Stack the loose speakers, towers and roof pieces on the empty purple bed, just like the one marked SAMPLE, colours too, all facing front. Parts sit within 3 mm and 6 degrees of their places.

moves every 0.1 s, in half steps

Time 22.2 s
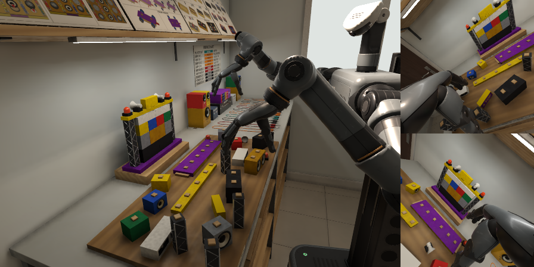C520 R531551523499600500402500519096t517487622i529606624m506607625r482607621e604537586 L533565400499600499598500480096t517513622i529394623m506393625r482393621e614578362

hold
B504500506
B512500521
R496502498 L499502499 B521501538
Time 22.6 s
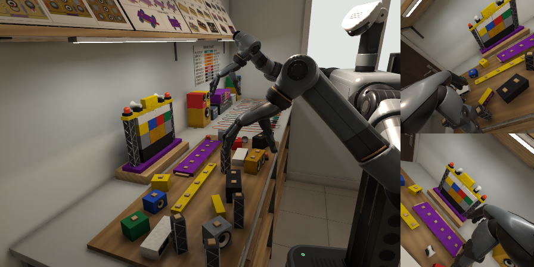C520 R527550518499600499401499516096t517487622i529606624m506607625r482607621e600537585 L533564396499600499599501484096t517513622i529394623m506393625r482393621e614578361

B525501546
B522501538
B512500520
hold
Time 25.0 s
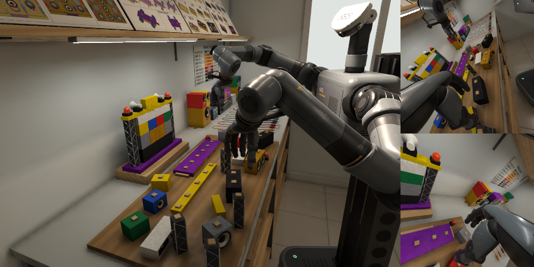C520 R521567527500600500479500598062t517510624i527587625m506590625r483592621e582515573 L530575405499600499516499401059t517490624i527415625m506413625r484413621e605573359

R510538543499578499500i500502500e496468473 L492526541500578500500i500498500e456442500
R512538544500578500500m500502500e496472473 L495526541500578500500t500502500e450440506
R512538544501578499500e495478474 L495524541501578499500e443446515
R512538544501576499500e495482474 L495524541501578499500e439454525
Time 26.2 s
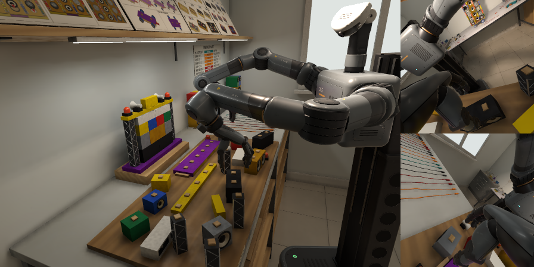C520 R528592556500600501600500505072t517502624i528591625m506592625r483592621e581519574 L526592431500600500400500502063t517493624i527414625m506413625r484413621e570542380

R508534520500532500500 L501528516500530503500e488478519
R504536507500512500500 L500534506500512500500e493486513
R500526500500504500500 L499526499e497492506
R497516497 L499516499e500490503
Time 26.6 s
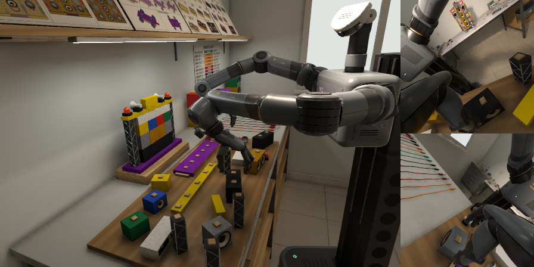C520 R528598557500600501600500493072t517502624i528591625m506592625r483592621e582523576 L526598432500600500401500512063t517493624i527414625m506413625r484413621e567539384

R501508499 L500508500e501490501
R501502501 L501502501e499494501
R501500501 Le501496499
hold
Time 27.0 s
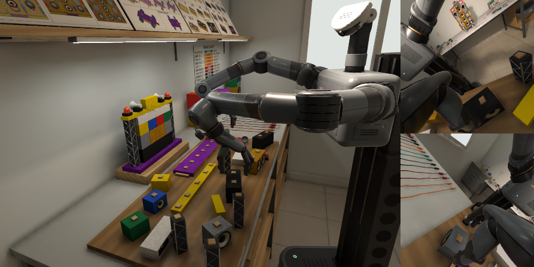C520 R528599557500600500600500494072t517502624i528591625m506592625r483592621e581523576 L526599432500600500401500512063t517493624i527414625m506413625r484413621e567537384

hold
hold
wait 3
R501500501
hold
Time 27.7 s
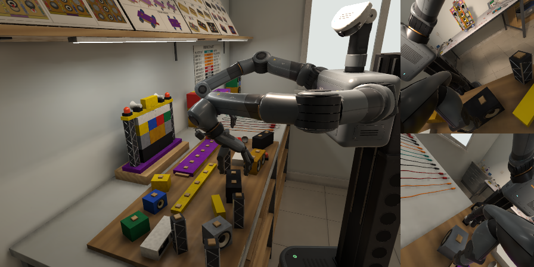C520 R529599557500600500600500494072t517502624i528591625m506592625r483592621e582523576 L526599432500600500401500512063t517493624i527414625m506413625r484413621e567537384

hold
hold
L501512501e498492504
L499526501e497488508
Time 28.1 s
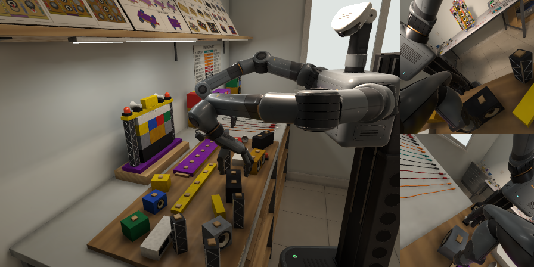C520 R529599557500600500600500494072t517502624i528591625m506592625r483592621e582524577 L526600432500600500401500511063t517493624i527414625m506413625r484413621e567537384

L499532501
L500536500t500497500i500502500m500503500r500503500
L501534499t500495500i500504500m500505500r500505500
L501528499t500495500i500504500m500505500
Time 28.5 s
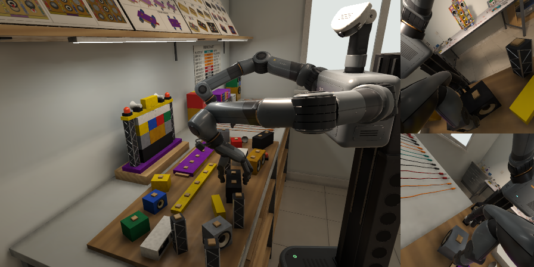C520 R529599557500600500600500494072t517502624i528591625m506592625r483592621e582524577 L526608432500600500401500512057t517490624i527416625m506417625r484417621e566539385

L500516500t500495500i500504500m500505500r500505500
Lt500496500i500505500m500505500r500505500
Lt500496500i500505500m500505500r500505500
Lt500496500i500505500m500505500r500505500
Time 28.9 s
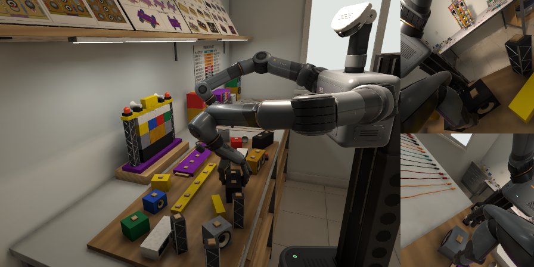C520 R529599557500600500600500494072t517502624i528591625m506592625r483592621e582524577 L526610432500600500401500512048t517486624i526421625m506422625r485422621e566540386

Lt500501500i500505500m500499500r500505500
Lt500498500i500502500m500501500r500501500
Lt500490499i500504499m500502499r500501500
Lt501481498i500507499m500505499r500502500
Lt501480497i499509499m500505499
L500496500t501480497i499511499m500507499r500503499
L500482500i499511498
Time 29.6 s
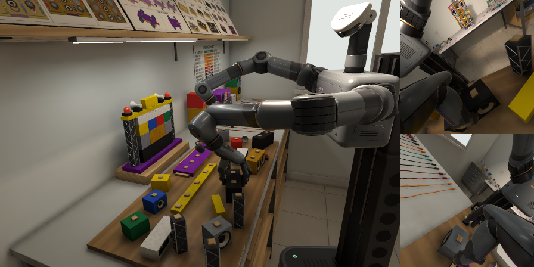C520 R529599557500600500600500494072t517502624i528591625m506592625r483592621e582524577 L526609432500600500401500512045t517484624i526423625m506423625r485423621e566540386

L500464500
L501438501e507468496
L500416503500498500500e509458497
L497404508500488500500
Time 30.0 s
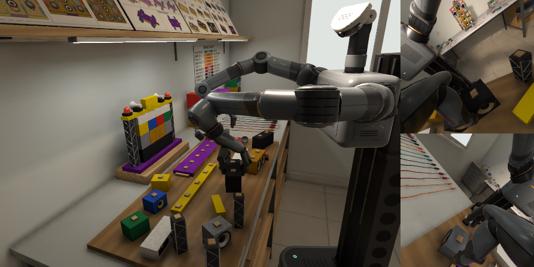C520 R529599557500600500600500494072t517502624i528591625m506592625r483592621e582524577 L526597433500600500401500511045t517485624i526424625m506423625r485423621e567533385

L491402517500478500500
L484418529500462500500
L476442542500446500500
L470468550501436499500e492484518
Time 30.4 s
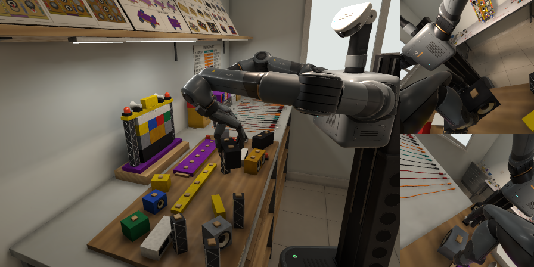C520 R529599557500600501600500494072t517502624i528591625m506592625r483592621e582524577 L523579439499600500402499482045t517485624i526424625m506423625r485423621e567528387

L469486554501430499500e494488514
L470496556500428500500e496496507
L470500556500426500500e501498499
L469500557501426501500e506492494
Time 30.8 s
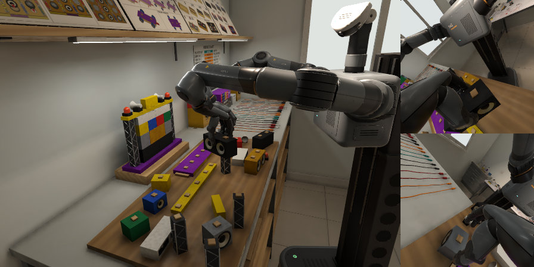C520 R529599557500600500600500494072t517502624i528591625m506592625r483592621e582523577 L516577451501600499425500434045t517485624i526424625m506423625r485423621e566526389

L469500557500426503500e507488493
L470500556500426503500e509486492
L470502556501426501500e510482493
R500498500 L469502557501426501500
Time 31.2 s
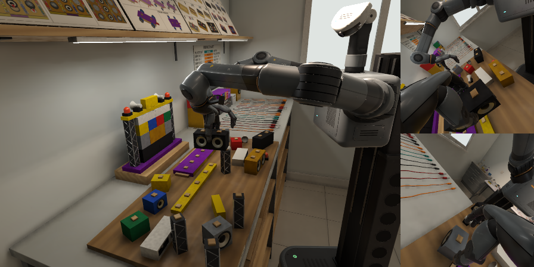C520 R529599557500600500600500494072t517502624i528591625m506592625r483592621e582524577 L509577464501600499473499404045t517485624i526424625m506423625r485423621e568523389

L469502557501426501500
L470502559500426503500e508464512
L470500559500426503500e506452524
L472500557500426503500e506440541
